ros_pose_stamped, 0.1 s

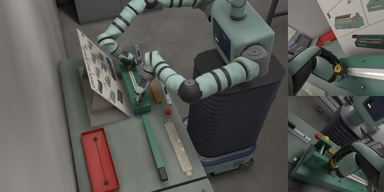R 531 -149 89, 0 0 -100, -96 29 0, 26, tips 13 20 105, 18 59 105, 4 59 106. L 530 74 88, 0 -1 -100, -74 -68 0, 26, tips 13 -20 104, 18 -59 106, 4 -58 105. Base. Camera 744 1012 1245, -16 -63 -76, -96 27 -3
right_pose: {position: {x: 0.5307, y: -0.1491, z: 0.0889}, orientation: {x: -0.595, y: 0.804, z: 0.001, w: 0.001}}
right_gripper: {position: 0.0262}
right_thumb: {thumb_x: 0.0129, thumb_y: 0.0202, thumb_z: 0.1049}
right_index: {index_x: 0.0177, index_y: 0.0588, index_z: 0.1054}
right_middle: {middle_x: 0.0038, middle_y: 0.0591, middle_z: 0.1055}
left_pose: {position: {x: 0.5300, y: 0.0743, z: 0.0883}, orientation: {x: 0.916, y: -0.402, z: 0.003, w: 0.003}}
left_gripper: {position: 0.0261}
left_thumb: {thumb_x: 0.0132, thumb_y: -0.0200, thumb_z: 0.1044}
left_index: {index_x: 0.0176, index_y: -0.0590, index_z: 0.1056}
left_middle: {middle_x: 0.0037, middle_y: -0.0584, middle_z: 0.1054}
base: {forward: 0.0000, left: 0.0000, turn_left: 0.000}

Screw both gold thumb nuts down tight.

right_pose: {position: {x: 0.5293, y: -0.1487, z: 0.0895}, orientation: {x: -0.609, y: 0.793, z: 0.000, w: 0.002}}
right_thumb: {thumb_x: 0.0127, thumb_y: 0.0203, thumb_z: 0.1049}
right_index: {index_x: 0.0177, index_y: 0.0583, index_z: 0.1054}
right_middle: {middle_x: 0.0038, middle_y: 0.0587, middle_z: 0.1056}
left_pose: {position: {x: 0.5286, y: 0.0750, z: 0.0888}, orientation: {x: 0.924, y: -0.383, z: -0.002, w: 0.000}}
left_thumb: {thumb_x: 0.0132, thumb_y: -0.0197, thumb_z: 0.1044}
left_index: {index_x: 0.0177, index_y: -0.0597, index_z: 0.1055}
left_middle: {middle_x: 0.0038, middle_y: -0.0586, middle_z: 0.1054}
